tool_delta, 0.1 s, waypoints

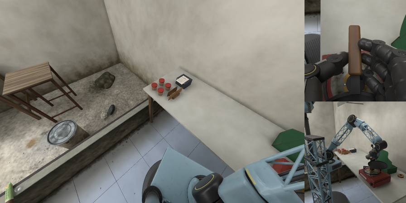R 754 536 -29, -36 72 60, 86 1 51, 17, tips 0 -22 174, 30 13 176, 0 18 178, -30 3 173. Base. Camera 757, 0 80 60, 100 0 0

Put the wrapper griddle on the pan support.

R473497514512497490486t500525489i500488495m500478491r500489493 B500500499
